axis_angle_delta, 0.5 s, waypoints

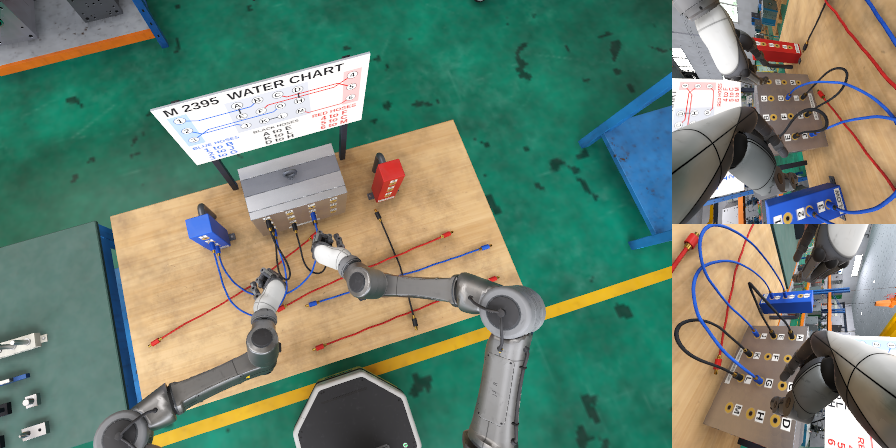R 748 -108 210, 69 -28 -67, 38 92 0, 14, tips 15 30 134, 16 72 136, 7 47 80, -11 43 71. L 688 118 208, 63 41 -66, -55 83 0, 13, tips 15 -30 134, 17 -72 135, 7 -47 80, -11 -43 71. Base. Camera 509 -47 1350, 23 -8 -97, -30 -95 1

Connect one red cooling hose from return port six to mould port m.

right position: -3.3 -18.9 -5.0; rotation: -0.04 -0.01 -1.00 28.0; gripper: 1.4; thumb: 0.0 0.0 0.0; index: 0.0 0.0 0.0; middle: 0.0 0.0 -0.1; ring: 0.0 0.0 0.0
left position: -2.8 -7.3 -0.6; rotation: 0.05 -0.03 1.00 18.0; gripper: 1.3; thumb: 0.0 0.0 0.0; index: 0.0 0.0 0.0; middle: 0.0 0.0 0.0; ring: 0.0 0.0 0.0
base: 0.0 0.0 0.0
